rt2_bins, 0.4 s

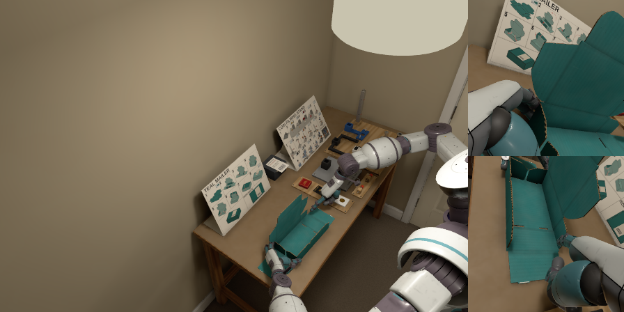R 599 -167 50, -14 -21 -97, 55 80 -25, 0, tips 36 102 108, 38 177 119, 7 38 95. L 606 217 25, 4 -85 -53, -100 -3 -2, 119, tips 22 15 150, 30 -134 149, 7 -134 154. Base. Camera 35 973 1493, 56 -49 -66, -71 -70 -8

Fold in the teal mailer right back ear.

0 167 150 109 128 129 144 255 128 128 128 128 128 128 128 131 124 128 128 128 128 128 128 12 128 125 128 128 130 129 128 129 128 128 128 128
